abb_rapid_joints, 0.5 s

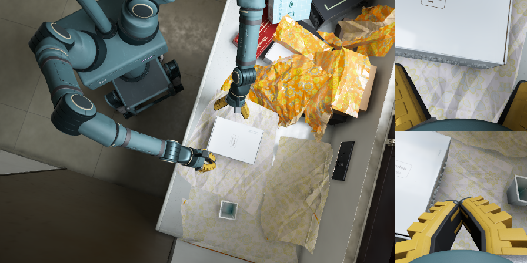R joints -13 58 8 88 136 6 -19, 693 120 936, 56 57 -60, 83 -43 36, 0. L joints 59 41 45 113 140 -19 -39, 549 288 890, 41 -40 -82, -70 -72 0, 86. Torso joints 88. Camera 643 87 2060, -7 4 -100, 47 88 0
T_ROB_R: MoveAbsJ [-12.5,58.0,7.5,87.6,135.9,6.1,-19.4], vmax, fine, tool0;
T_ROB_R: g_MoveTo 0.0;
T_ROB_L: MoveAbsJ [59.3,41.3,45.0,112.9,139.7,-18.6,-39.5], vmax, fine, tool0;
T_ROB_L: g_MoveTo 86.3;
Set_torso [88.0];

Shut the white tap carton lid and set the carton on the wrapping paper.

T_ROB_R: MoveAbsJ [-9.9,51.3,9.5,94.2,134.2,5.4,-18.8], vmax, fine, tool0;
T_ROB_L: MoveAbsJ [63.8,35.3,52.4,116.6,143.3,-22.1,-38.9], vmax, fine, tool0;
